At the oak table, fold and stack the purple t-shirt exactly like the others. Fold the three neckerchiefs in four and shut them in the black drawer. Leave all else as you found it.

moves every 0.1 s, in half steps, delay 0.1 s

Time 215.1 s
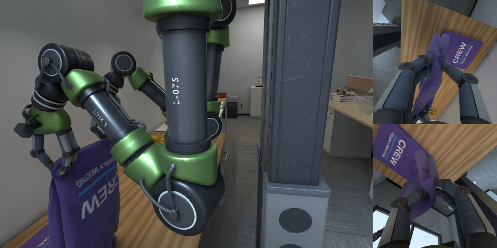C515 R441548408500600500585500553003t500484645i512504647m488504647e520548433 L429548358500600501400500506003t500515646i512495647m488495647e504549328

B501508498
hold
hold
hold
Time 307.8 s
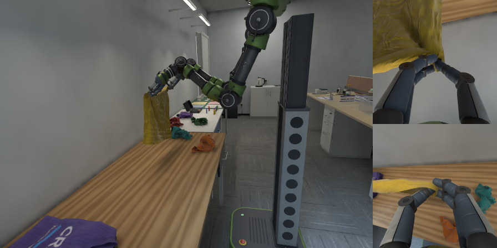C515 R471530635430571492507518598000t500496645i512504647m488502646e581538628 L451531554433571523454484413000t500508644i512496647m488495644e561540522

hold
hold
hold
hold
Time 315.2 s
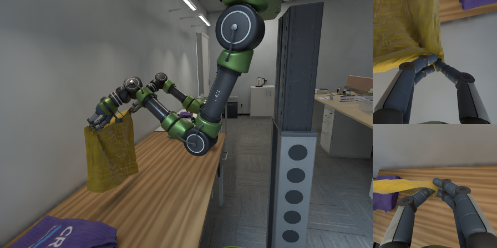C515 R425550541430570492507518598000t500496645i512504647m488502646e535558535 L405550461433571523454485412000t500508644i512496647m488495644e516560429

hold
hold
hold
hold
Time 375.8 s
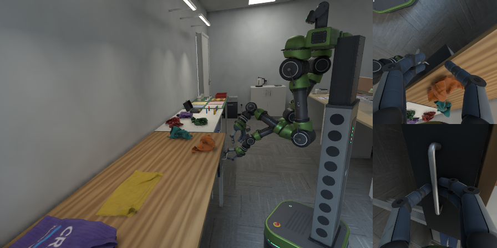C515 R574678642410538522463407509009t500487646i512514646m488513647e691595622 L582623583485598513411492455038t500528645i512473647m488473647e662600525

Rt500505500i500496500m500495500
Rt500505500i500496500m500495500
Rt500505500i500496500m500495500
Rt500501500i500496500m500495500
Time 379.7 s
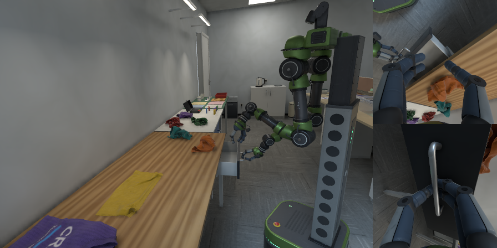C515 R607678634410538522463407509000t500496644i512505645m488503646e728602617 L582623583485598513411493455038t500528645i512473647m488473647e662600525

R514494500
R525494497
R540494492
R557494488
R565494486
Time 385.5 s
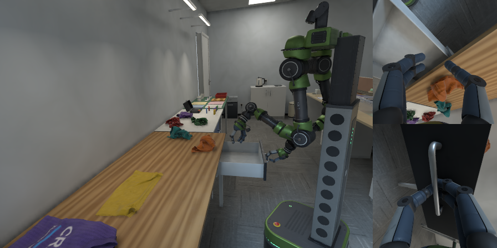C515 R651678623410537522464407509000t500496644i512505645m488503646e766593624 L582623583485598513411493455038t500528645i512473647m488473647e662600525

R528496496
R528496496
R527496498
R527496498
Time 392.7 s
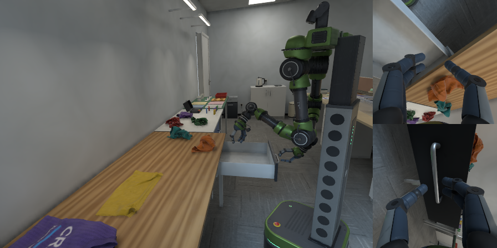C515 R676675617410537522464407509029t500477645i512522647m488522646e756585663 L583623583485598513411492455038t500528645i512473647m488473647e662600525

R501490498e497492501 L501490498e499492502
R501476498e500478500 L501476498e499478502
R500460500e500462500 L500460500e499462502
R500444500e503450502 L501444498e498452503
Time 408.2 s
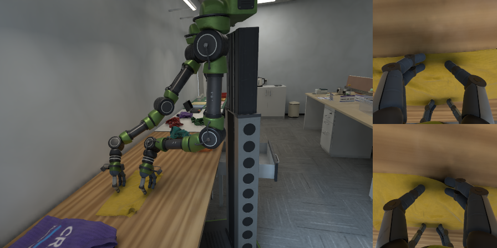C515 R404649500506600499504501600038t500472645i512527646m488527646e468550553 L445649492495600502460499409038t500528645i512473646m488473647e530572472

hold
Rm500501500 Lm500499500
Ri500500501 Li500498502
Ri500500502
Rt500505500i500496501m500496500 Lt500495500i500503501m500505500
L500504500i500504501
R503506499t500505500i500495500m500495500 Lt500495500
R503506499t500505500m500496500 Lt500495500i500504500m500505500
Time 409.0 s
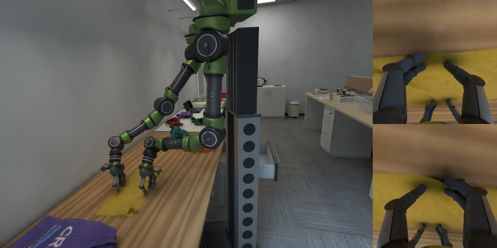C515 R404649501506600499503501600032t500476645i512526646m488524646e468550553 L445649492495600502460499409031t500524645i512475646m488477646e530572472

Rt500505500m500496500 L501506498t500495500i500504500m500505500
R504504500t500505500m500496500 Lt500495500i500504500m500505500
Rt500505500m500495500 Lt500495500m500505500
Rt500505500m500495500 Lt500495500i500503501m500505500
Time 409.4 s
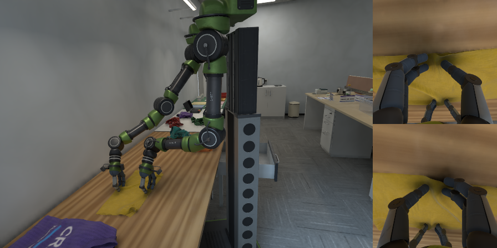C515 R404649500505600499503501600024t500481645i512526646m488520646e468550553 L444649492494600501460499408022t500519645i512479646m488482647e530572472

Rt500505500i500501500m500495500 Lt500495500i500503501m500505500
Rt500505500m500495500 L503504499t500495500i500503501m500505500
Rt500505500m500495500 Lt500495500i500504501m500505500
R504506500t500505500i500501501m500495500 L503506499t500495500i500504500m500505500
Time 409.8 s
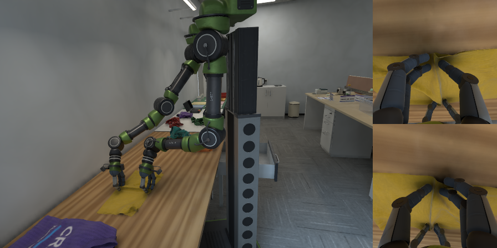C515 R404649500506600499503501600016t500487645i512526646m488514647e468550553 L444649492494600501460499408012t500514646i512482646m488487647e530572472

Rt500505500i500501501m500495500 Lt500495500i500505500m500505500
Rt500505500m500495500 L503506499t500495500i500505500m500506500
Rt500505500m500495500 Lt500494500m500506500
R505506503t500506500m500495500 Lt500499500i500504501m500506500
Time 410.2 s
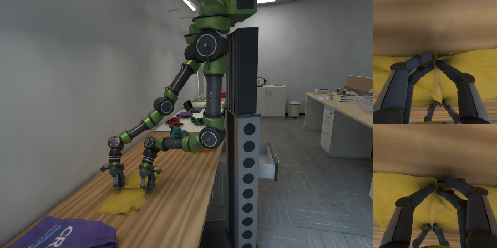C515 R404649500506600498503501600009t500492646i512527646m488509647e468550553 L444649492494600501460499408003t500510646i512487646m488492647e530572472

Rt500501499m500494499 Li500505500m500507499
Rt500506497i500496499m500494498 Li500505500m500502499
Rt500515492i500489497m500488494 Li500506500
Rt500523487i500483495m500482491 Li500506500m500501499
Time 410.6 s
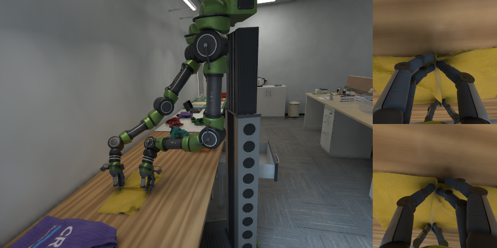C515 R404649500506600498503502600007t500493646i512526646m488508647e468550553 L444649492494600501460499409000t500510646i512491647m488494647e530572472

Rt500523487i500484496m500480491 Li500506500
Ri500490497m500480491 L503506499t500497499i500501499m500502499
Lt500489495i500507496m500509496
R503508502 Lt500480490i500513493m500515493
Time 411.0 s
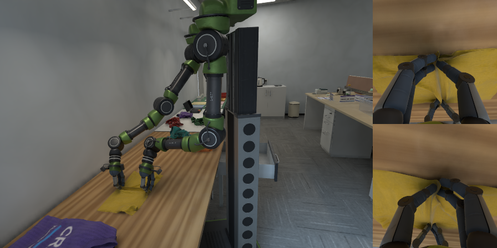C515 R404649500506600498503502600000t500496644i512517644m488509647e468550553 L444649492494600501460499408000t500510646i512494646m488495647e530572472

Lt500476486i500518491m500519490
hold
hold
R503506502 L504506498
Lt500477487
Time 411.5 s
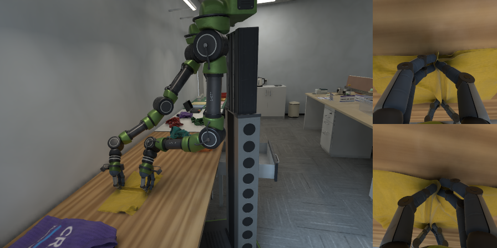C515 R404649500506600498503502600000t500496644i512517644m488509647e467550553 L444649492494600501460499409000t500509645i512494646m488495646e530572472

hold
hold
hold
L504508498
hold
hold
L504506498
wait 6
L503508499
hold
hold
hold
R503486502 L503486499502500501500
R501464503501502503500 L503464499501502503500
R499444502501504506500 L500444500501504506500
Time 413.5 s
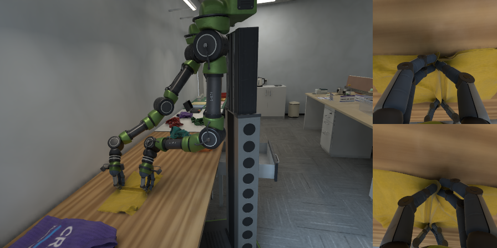C515 R404648500506600498503501600000t500499644i512514643m488509647e470552554 L444647492493600502459499409000t500508645i512495646m488496646e531572471

R499432502m500478490 L502434501501506506500
R501430503501504506500i500495499 L502432501501504506500
R498434503 L502438501500504504500
R496452502t500519489 L502456501
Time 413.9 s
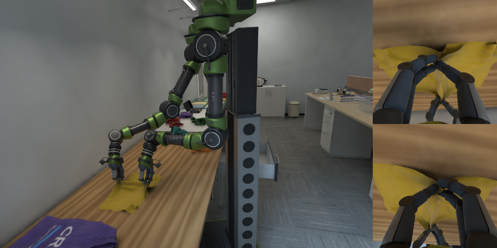C515 R404636501503600499505501600000t500499644i512512643m488509647e477558557 L444636492490599503457498410000t500508645i512495646m488496646e534572470

L502478501499502502500
Rt500520488
Ri500495498m500477490 L503498499
hold
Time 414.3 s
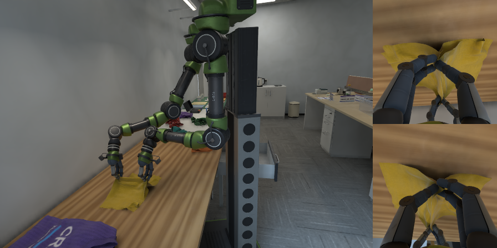C515 R404634501503600499505501600000t500499644i512512643m488509647e478558558 L443633492489599503456498410000t500508645i512495646m488496646e535572470

hold
R499474502501502503500 L502478501
R496452502501502506500 L499456502501502503500
R494434501501504506500m500477489 L497438501501502506500
R496430502501504506500 L499432502501502506500
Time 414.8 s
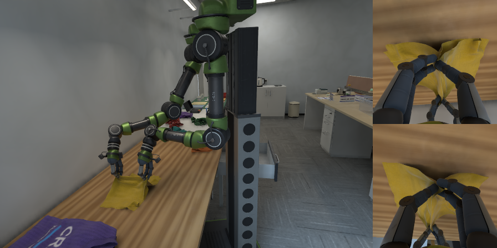C515 R403629501502600499506500600000t500499644i512512643m488509648e479559559 L443629492488599503456497410000t500508645i512495646m488496646e535572469

R496428502 L499430502500502504500
R494426501501502506500 L499430502500504504500
R494428501501502506500 L496430502500504504500
R494428501501504506500 L496430502500504504500
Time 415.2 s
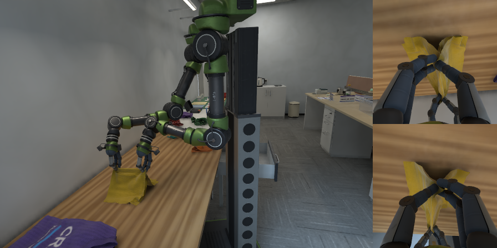C515 R402617501499600500508500600000t500499644i512512643m488509648e481560559 L442617493485599503454496411000t500508645i512495646m488496646e536572469

R496428502 L496430502500502504500
R496428502501504506500 L497430501501502506500
R496428502 L499430502501502506500
R496428502501504506500 L499432502
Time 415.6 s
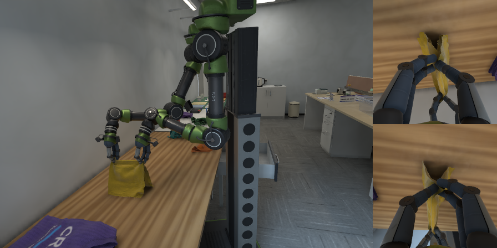C515 R402606501497600500510500600000t500499644i512512643m488509648e481560559 L441606493483598504453495412000t500508645i512495646m488496646e534572470

R494426501 L498432503500504504500
R496430502502504504500 L498436503
R497450501 L499454502501502503500
R500472500501502503500 L500474500
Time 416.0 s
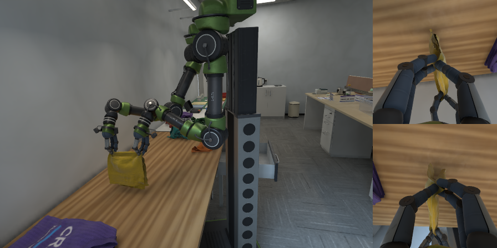C515 R401594501495600501512499599000t500499644i512512643m488509648e479559558 L440594493480598505451494413000t500508645i512495646m488496646e532572471

hold
hold
hold
hold
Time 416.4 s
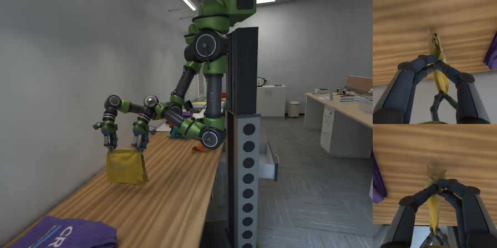C515 R401592501494600501512499599000t500499644i512512643m488509648e479559558 L440592493480598505451495413000t500508645i512495646m488496646e531572471

hold
hold
hold
hold
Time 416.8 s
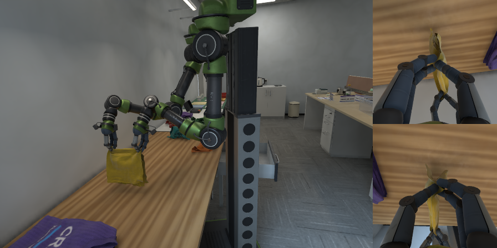C515 R401592501494600501512499599000t500499644i512512643m488509648e479559558 L440592493480598505451495413000t500508645i512495646m488496646e531572471

hold
hold
hold
hold
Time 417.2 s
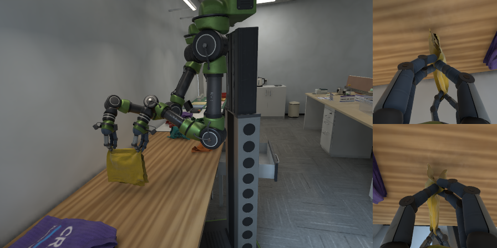C515 R401592501494600501512499599000t500499644i512512643m488509648e479559558 L440592493480598505451495413000t500508645i512495646m488496646e531572471

hold
hold
hold
hold
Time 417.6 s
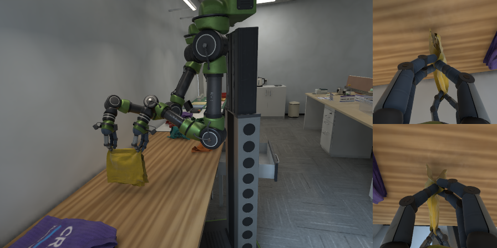C515 R401592501494600501512499599000t500499644i512512643m488509648e479559558 L440592493480598505451495413000t500508645i512495646m488496646e531572471

hold
hold
hold
hold
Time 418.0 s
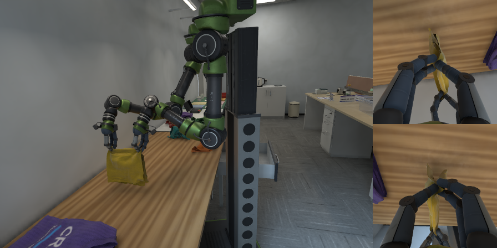C515 R401592501494600501512499599000t500499644i512512643m488509648e479559558 L440592493480598505451495413000t500508645i512495646m488496646e531572471

hold
hold
hold
hold
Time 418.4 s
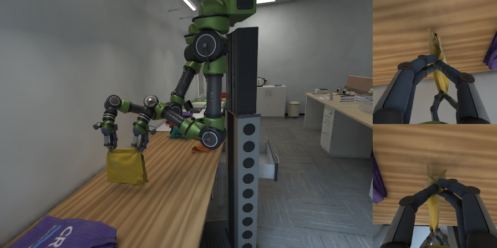C515 R401592501494600501512499599000t500499644i512512643m488509648e479559558 L440592493480598505451495413000t500508645i512495646m488496646e531572471

hold
hold
B496500498
B490500493
B483500487
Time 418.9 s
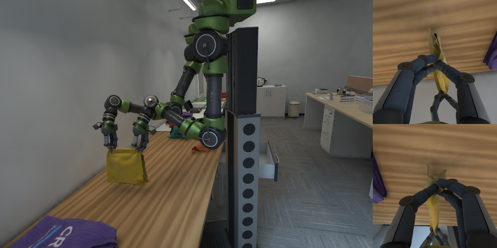C515 R401593502495600501513499599000t500499644i512512643m488509648e482559558 L440593494480598505451495413000t500508645i512495646m488496646e533572471

B475500482
B468501478
L508498503 B461501473
B455501468
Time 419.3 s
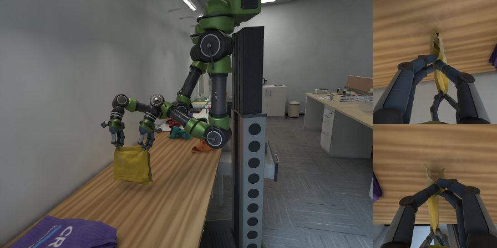C515 R412592511494600502518499598000t500499644i512512643m488509648e497559563 L450592501480598506446495416000t500508645i512496646m488496646e542572473

B449501463
B445502460
B440503457
B436503454
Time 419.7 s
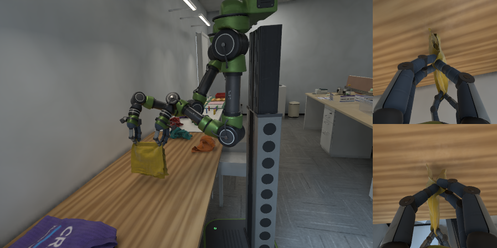C515 R433592527495600502529499596000t500499644i512512643m488509648e525559570 L471592513481598508437495423000t500508645i512496646m488496646e559572475

B433503451
B431503449
B429503448
B427503448
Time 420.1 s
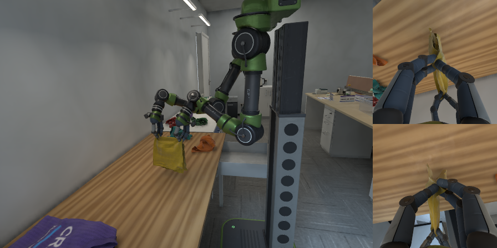C515 R464592545495600503543499590000t500499644i512512643m488509648e561559574 L499592525483598511426494433000t500508645i512496646m488496646e581572474

B427503448
B428504448
B430504449
B432503451
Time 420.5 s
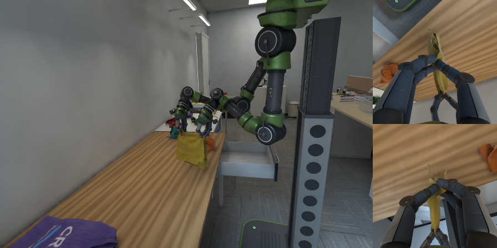C515 R499592558495600504557500582000t500499644i512512643m488509648e599559571 L530592533484598514416494445000t500508645i512496646m488496646e603572470

B435502453
B439502456
B443502459
B448502463
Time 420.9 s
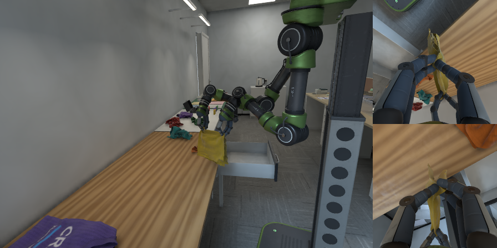C515 R531592565496600504568499574000t500499644i512512643m488509648e631559564 L559592536487598516410494457000t500508645i512496646m488496646e622572464

B454502466
B460501471
B466500476
B473500481
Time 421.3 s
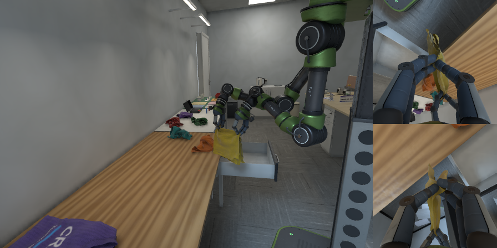C515 R554592567496600505574499567000t500499644i512512643m488509648e652559557 L579592535488598517406494466000t500508645i512496646m488496646e634572458

B481501485
B488500491
B496499495
B504496491
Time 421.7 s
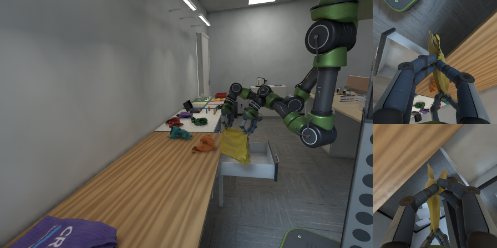C515 R563592567497600505577499564000t500499644i512512643m488509648e659559555 L587592534489598517405494470000t500508645i512496646m488496646e637572456

B514489477
B523481460
B530474446
B534468437
